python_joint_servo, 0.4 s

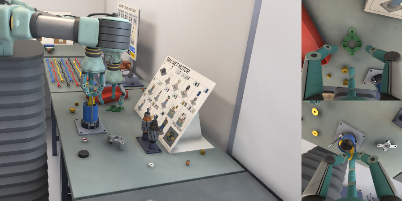R joints 90 33 -99 127 -124 95 -20, 374 -98 961, -1 6 -100, -7 -100 -6, 5, tips 0 -11 146, 9 5 146, -9 6 146. L joints 74 22 -93 89 -135 97 -12, 507 84 851, 0 0 -100, 62 -78 0, 78, tips 0 47 146, 41 -23 147, -41 -24 146. Torso joints 416. Base. Camera 136 -1222 1378, 37 86 -36, 93 -37 8
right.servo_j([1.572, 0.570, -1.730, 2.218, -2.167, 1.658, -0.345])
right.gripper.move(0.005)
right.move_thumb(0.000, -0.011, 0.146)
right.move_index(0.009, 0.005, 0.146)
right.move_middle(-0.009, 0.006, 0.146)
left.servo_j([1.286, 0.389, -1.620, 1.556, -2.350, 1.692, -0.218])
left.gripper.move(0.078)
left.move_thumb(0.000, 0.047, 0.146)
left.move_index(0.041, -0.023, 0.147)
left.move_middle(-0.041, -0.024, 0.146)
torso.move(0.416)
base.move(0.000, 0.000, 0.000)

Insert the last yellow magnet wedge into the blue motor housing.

right.servo_j([1.582, 0.471, -1.750, 2.034, -2.029, 1.749, -0.413])
right.gripper.move(0.000)
right.move_thumb(0.000, -0.008, 0.145)
right.move_index(0.007, 0.003, 0.145)
right.move_middle(-0.008, 0.004, 0.145)
left.servo_j([1.286, 0.389, -1.620, 1.554, -2.349, 1.691, -0.220])
left.move_index(0.041, -0.024, 0.146)
